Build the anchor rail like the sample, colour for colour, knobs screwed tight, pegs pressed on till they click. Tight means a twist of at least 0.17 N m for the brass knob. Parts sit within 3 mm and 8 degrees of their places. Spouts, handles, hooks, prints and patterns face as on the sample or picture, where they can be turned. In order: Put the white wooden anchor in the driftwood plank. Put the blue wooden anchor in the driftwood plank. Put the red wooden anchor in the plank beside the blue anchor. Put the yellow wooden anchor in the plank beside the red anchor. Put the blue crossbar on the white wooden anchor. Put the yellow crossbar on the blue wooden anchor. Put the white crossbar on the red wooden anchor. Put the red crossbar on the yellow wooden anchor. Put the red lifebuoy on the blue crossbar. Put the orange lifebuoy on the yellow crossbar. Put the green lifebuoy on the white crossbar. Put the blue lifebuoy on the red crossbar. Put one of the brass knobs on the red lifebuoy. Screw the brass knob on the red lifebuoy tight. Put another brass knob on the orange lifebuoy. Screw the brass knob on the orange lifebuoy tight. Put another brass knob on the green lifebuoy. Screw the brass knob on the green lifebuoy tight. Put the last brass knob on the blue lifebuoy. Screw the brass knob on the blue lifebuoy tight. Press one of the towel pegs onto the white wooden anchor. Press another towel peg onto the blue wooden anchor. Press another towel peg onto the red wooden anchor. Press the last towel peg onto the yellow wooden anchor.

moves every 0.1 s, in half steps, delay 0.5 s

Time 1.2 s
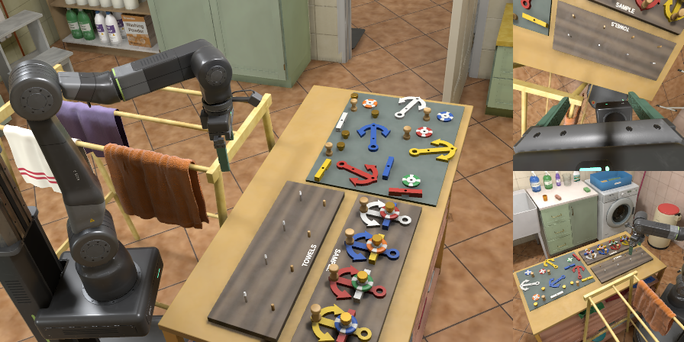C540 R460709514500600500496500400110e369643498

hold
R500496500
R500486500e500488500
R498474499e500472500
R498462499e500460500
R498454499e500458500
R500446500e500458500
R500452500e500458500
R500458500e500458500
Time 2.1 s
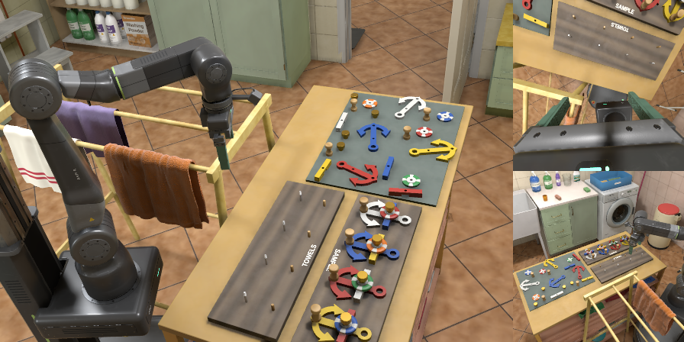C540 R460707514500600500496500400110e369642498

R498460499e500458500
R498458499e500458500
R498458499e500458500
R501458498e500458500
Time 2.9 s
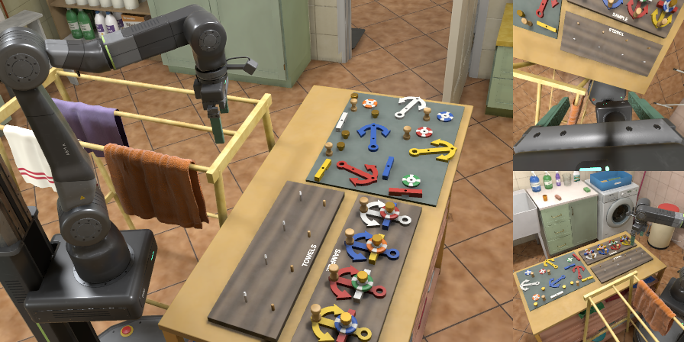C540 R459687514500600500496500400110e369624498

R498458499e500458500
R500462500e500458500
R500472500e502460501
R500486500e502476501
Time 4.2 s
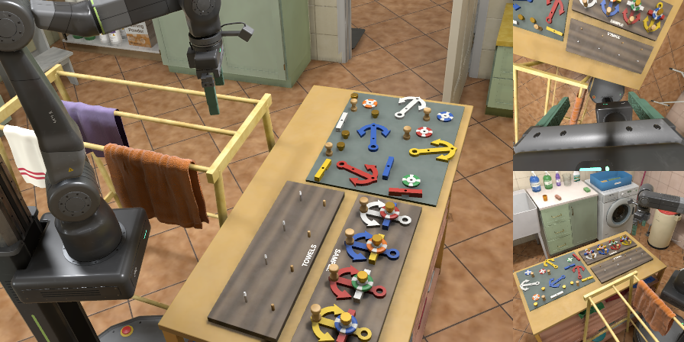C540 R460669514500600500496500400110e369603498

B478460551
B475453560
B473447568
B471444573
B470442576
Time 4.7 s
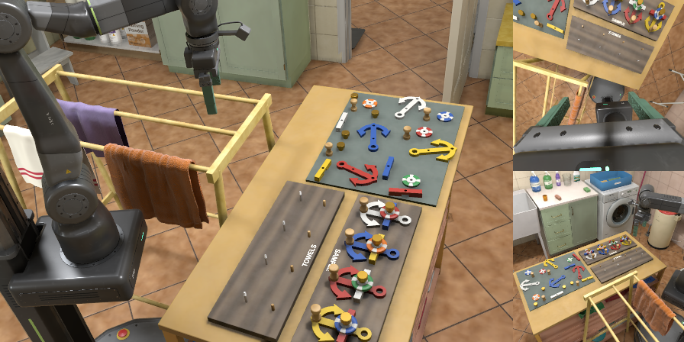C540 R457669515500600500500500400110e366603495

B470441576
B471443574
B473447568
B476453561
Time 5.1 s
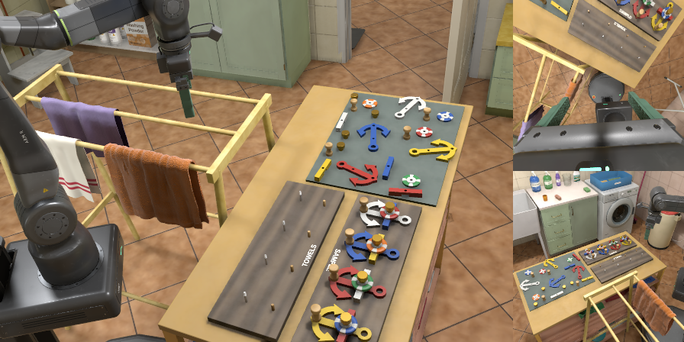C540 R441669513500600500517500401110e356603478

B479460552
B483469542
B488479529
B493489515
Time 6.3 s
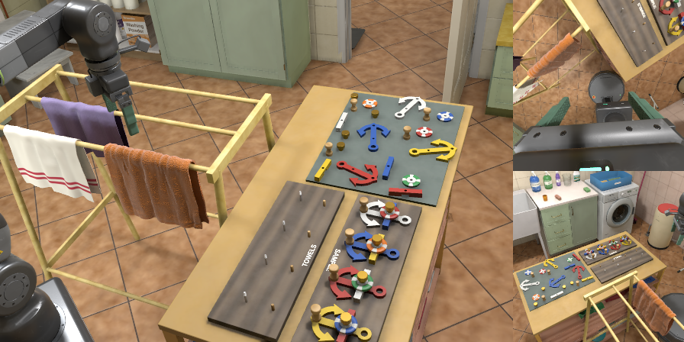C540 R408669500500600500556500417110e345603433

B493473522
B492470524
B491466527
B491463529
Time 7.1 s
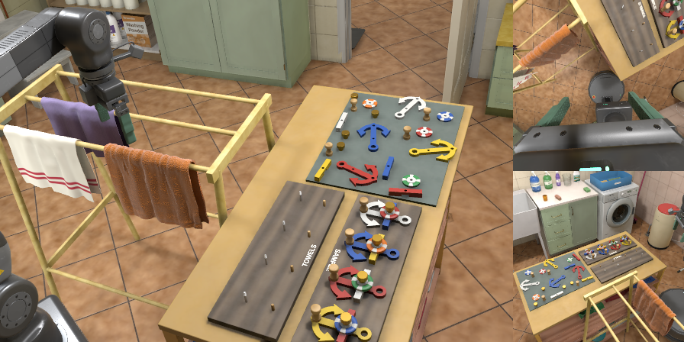C540 R407669491500600500563500423110e350603418

B488449541
B487447543
B486444545
B486442546
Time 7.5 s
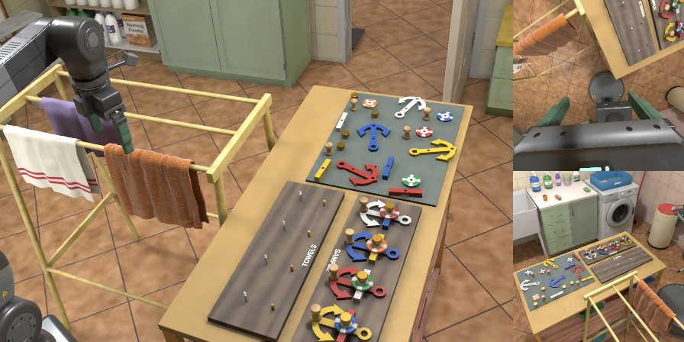C540 R406669481500600500570500429110e356603403

B486439548
B485437550
B485436551
B485434553
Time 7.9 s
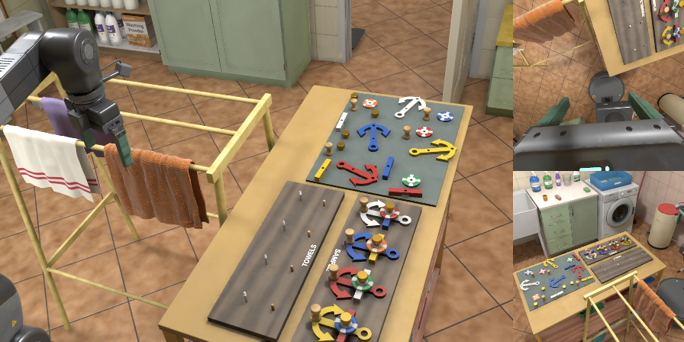C540 R407669469500600500579500438110e367603386

B484432554
B484431555
B484430556
B484428557
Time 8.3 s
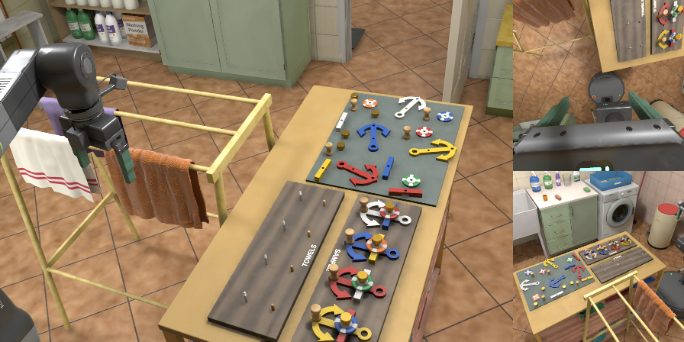C540 R409669454500600500587500450110e382603366

B483427558
B483427559
B483426559
B483425559
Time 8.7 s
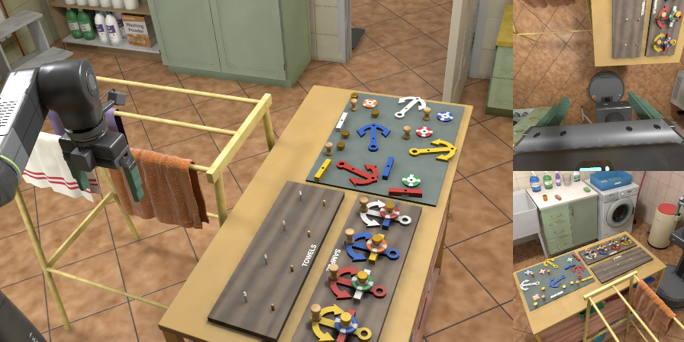C540 R414669439500600500594500465110e401603348

B483425560
B483425560
B483425560
B483425559
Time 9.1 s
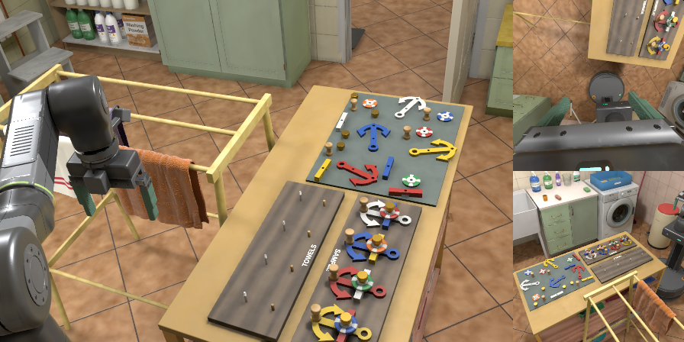C540 R423669423500600500598500482110e426603332

B483426559
B483426559
B483427559
B483428558
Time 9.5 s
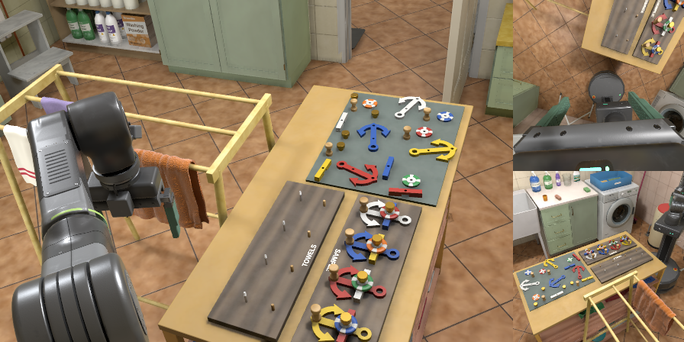C540 R434669409500600500600500500110e454603320

B484429557
B484430556
B484431554
B484432553
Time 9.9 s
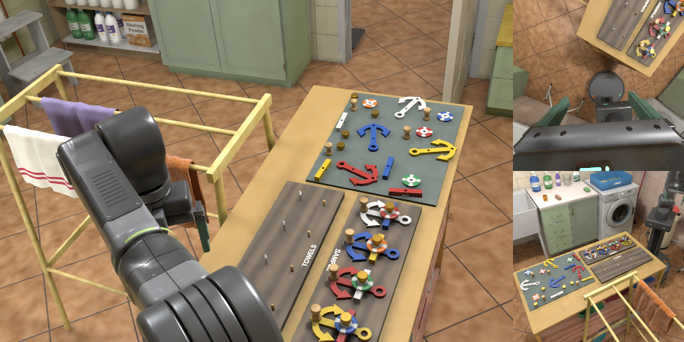C540 R448669398500600500598500517110e483603313

B485434552
B485436551
B485438550
B486440548
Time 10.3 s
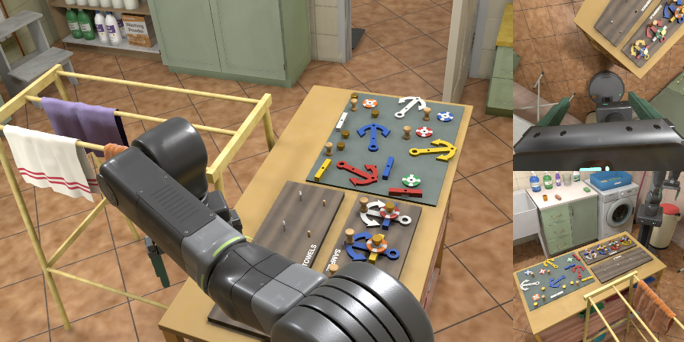C540 R463669389500600500594500534110e512603311

B486443546
B487445544
B487447542
B488450540
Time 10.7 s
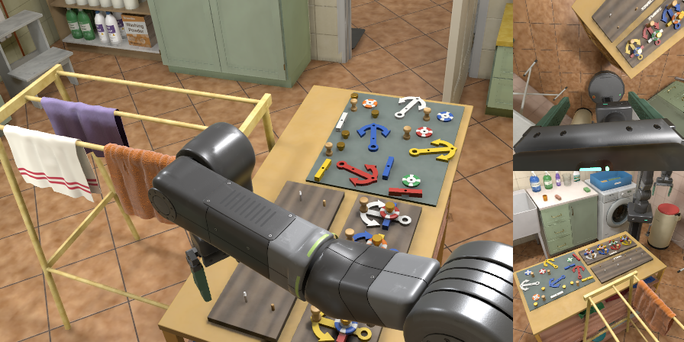C540 R478669383500600500587500548110e539603314

B488453538
B489455536
B489458534
B490461531
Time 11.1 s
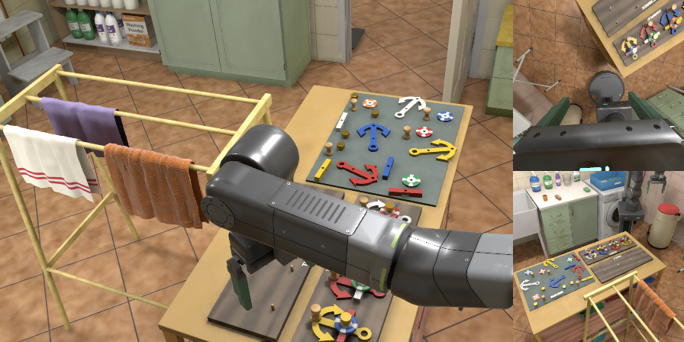C540 R491669380500600500580500560110e561603320

B491464529
B492467526
B492471524
B493474521
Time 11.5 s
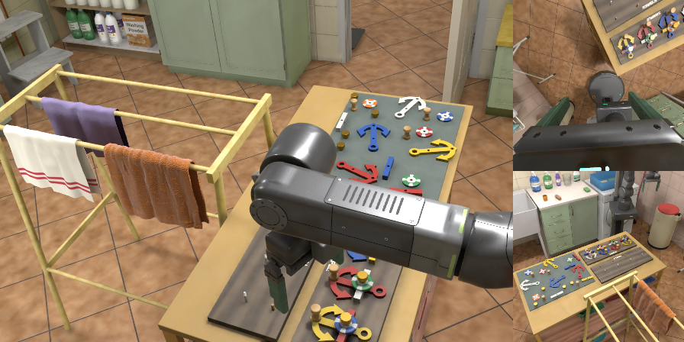C540 R503669379500600500572500569110e579603328

B494477518
B495481515
B495484513
B496487511
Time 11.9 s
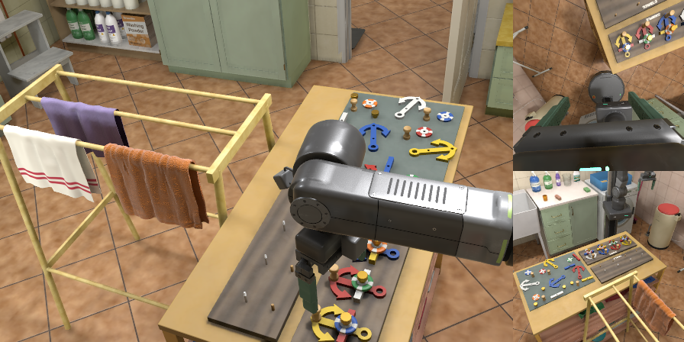C540 R512669379500600500566500575110e592603335

B497491508
B499495504
hold
hold
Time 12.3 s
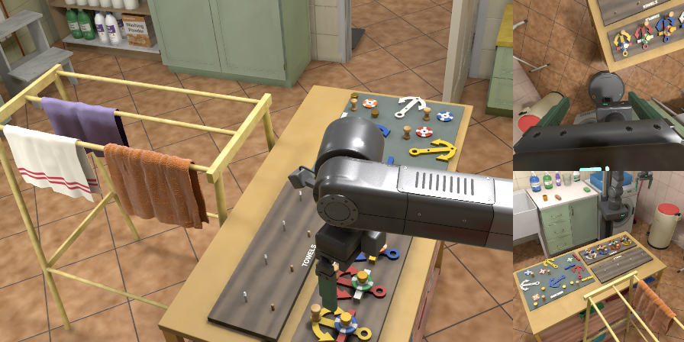C540 R518669380500600500561500579110e600603340

hold
hold
hold
B500498500
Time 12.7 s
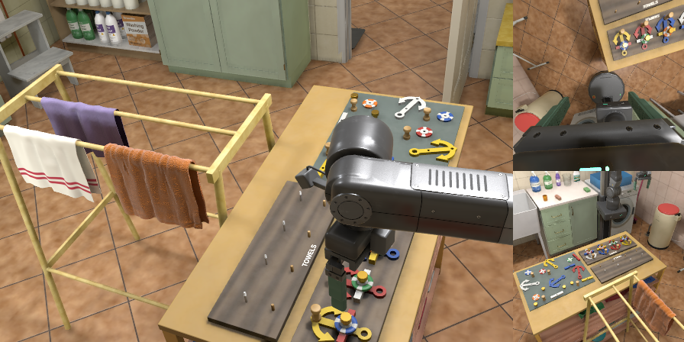C540 R520669380500600500559500580110e604603342

B502494501
B503487503
B505479504
B507472505
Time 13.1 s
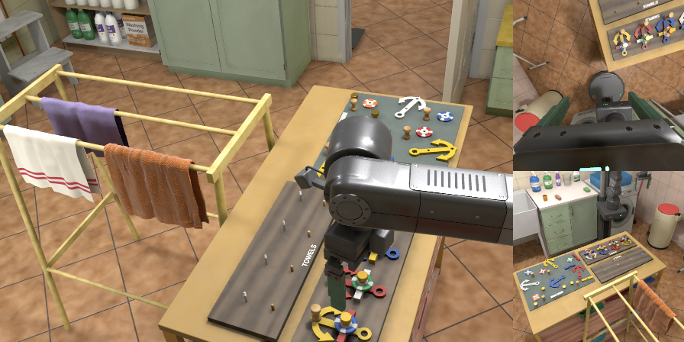C540 R520669380500600500560500580110e604603342

B509465507
B510459508
B511454509
B513449510
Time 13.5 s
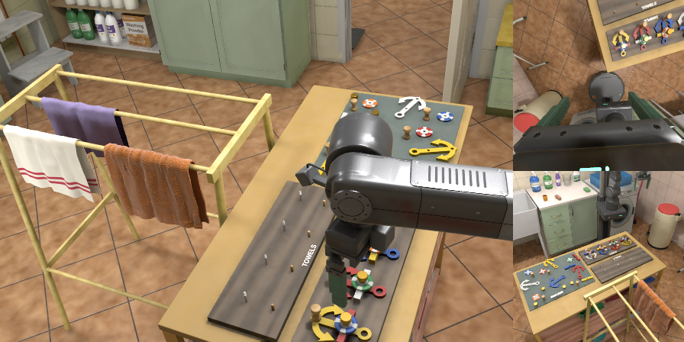C540 R520669382500600500559500581110e605603345

B514444511
B515440512
B516437513
B517434513
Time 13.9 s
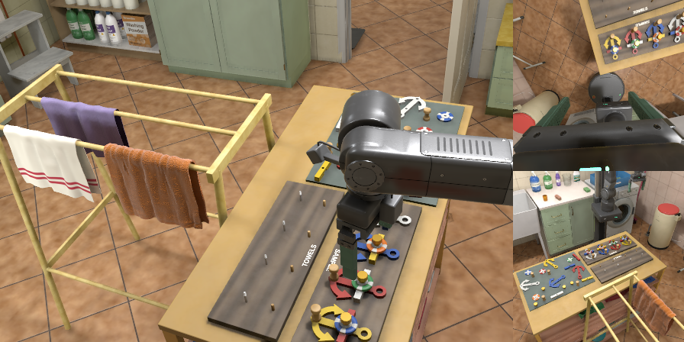C540 R526669396500600500557500582110e610603358

B517432513
B517430514
B518430514
B518430514
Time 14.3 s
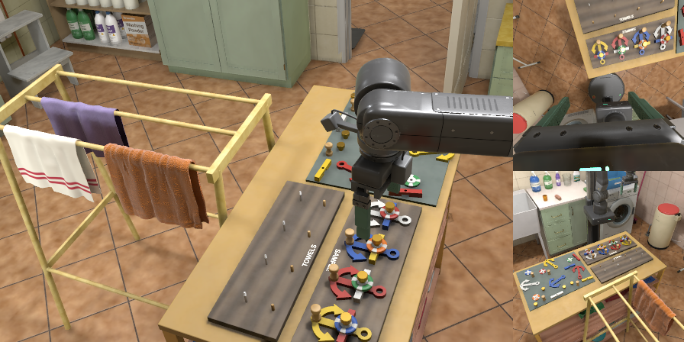C540 R533669416500600500555500584110e619603381

B518431514
B517432514
B517434513
B516437512
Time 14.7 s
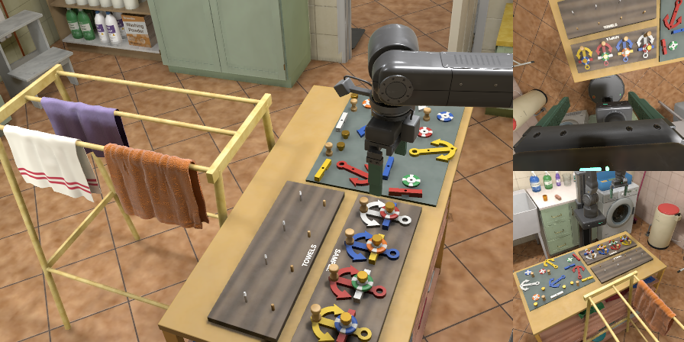C540 R542669441500600500551500586110e628603409

B515441511
B514445511
B512450510
B511455509
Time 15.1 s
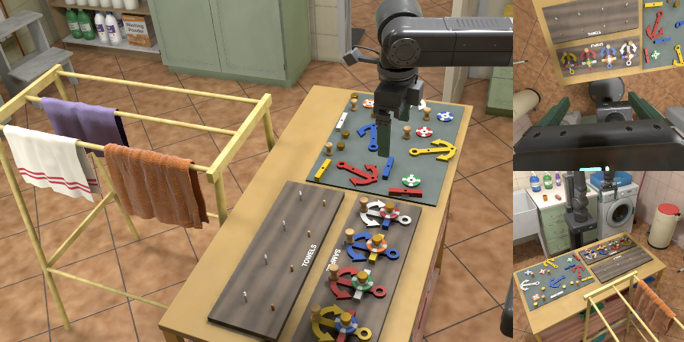C540 R549669466500600500547500588110e636603438

B509461508
B508467507
B506474505
B505481503
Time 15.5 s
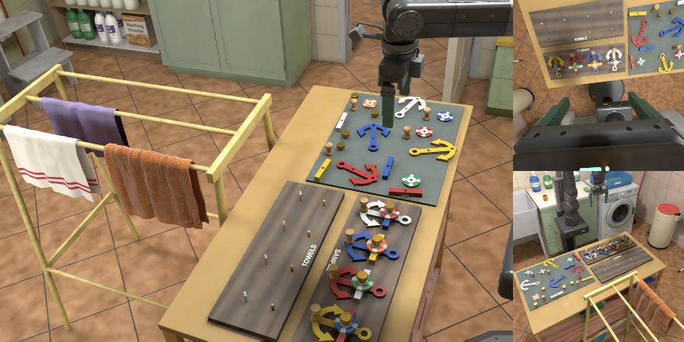C540 R554669488500600500544500590110e642603463

B503488502
hold
hold
hold
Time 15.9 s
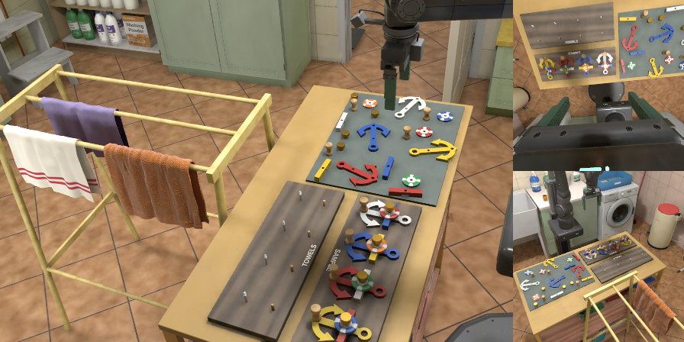C540 R557669502500600500542500591110e646603480

hold
hold
R505508515500496500460
R510520534500492500460
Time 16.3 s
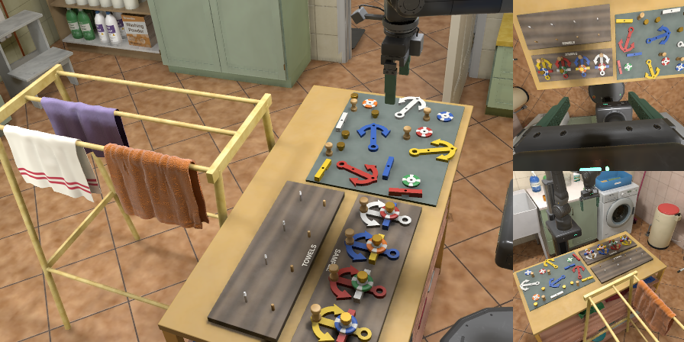C540 R557669506500600500542500591110e647603486

R517534560500486500460
R524548582500478500500
R528558599500474500500
R529564606502472501460
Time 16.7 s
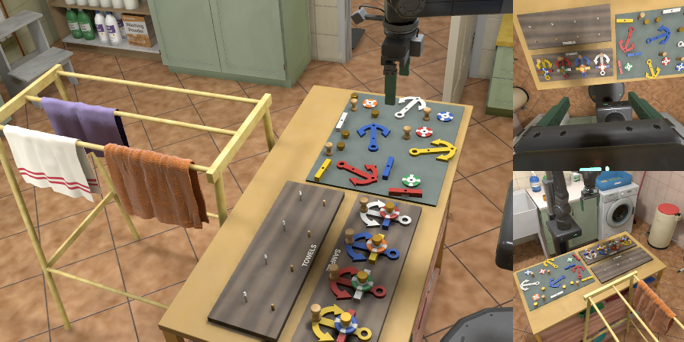C540 R557669506500600500542500591110e647603486

R531566609502472501460
R532566611502472501500
R532566611502472501500
R532566611503470499500
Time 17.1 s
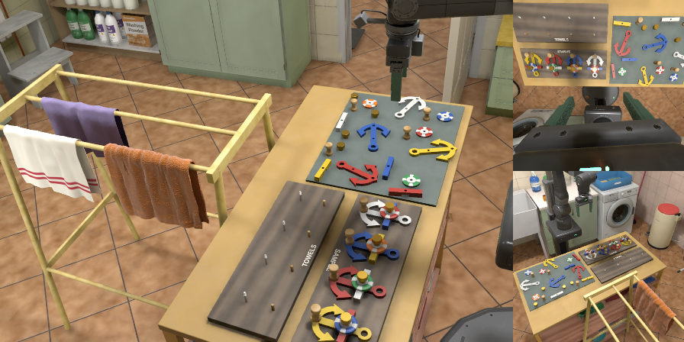C540 R562677520500600499529501596080e647603486

R530566610503470499500
R530566610502472501500
R532564611502472501500
R532564611503470499500
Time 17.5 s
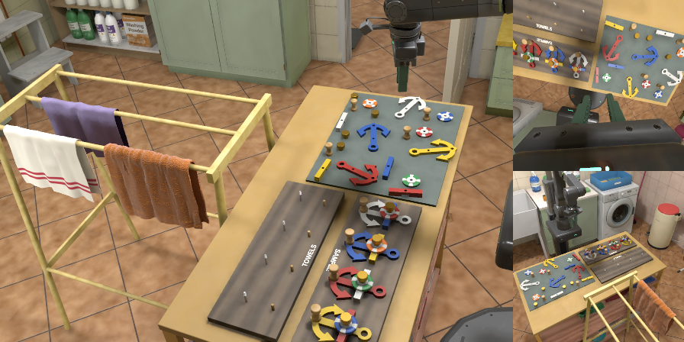C540 R568692543500600499509501600030e640603490

R531566609503470499500
R530566610502472501500
R530564610502472501500
R531564609502472501500
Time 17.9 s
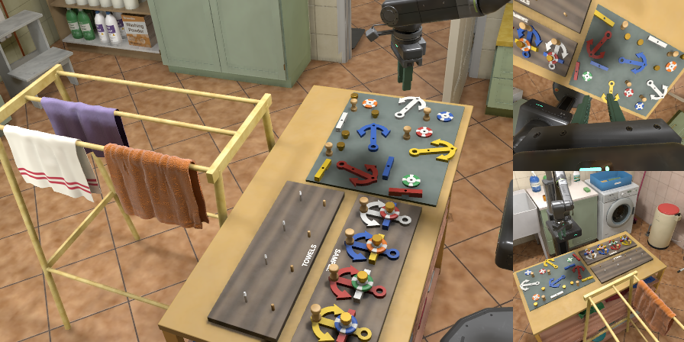C540 R575706567500600499488501599030e630606502

R531566609502470501500
R531566609503470499500
R531566609503472499500
R531564609502472501500
